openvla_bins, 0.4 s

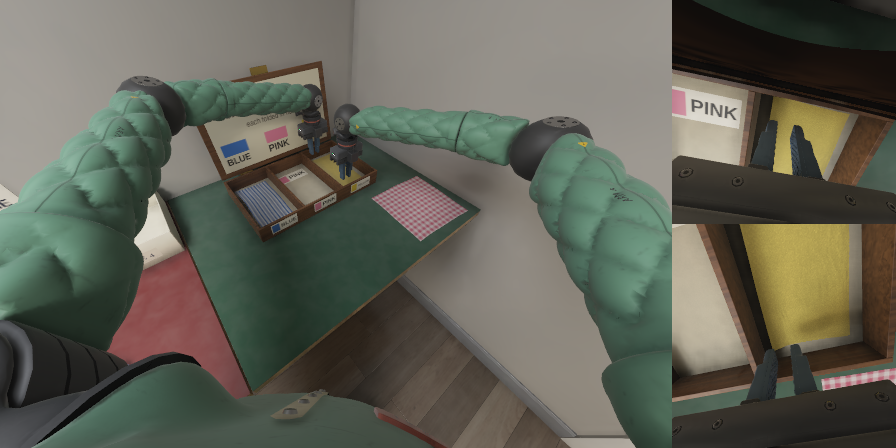R 35 -186 895, -1 67 74, 79 -45 41, 18. L -91 -312 1006, 0 66 75, 79 -46 40, 18. Base. Head 13 48. Camera 1439, 0 -66 -75

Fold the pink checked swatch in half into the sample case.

161 113 85 130 129 128 78 162 114 86 128 128 128 78 128 128 128 128 128
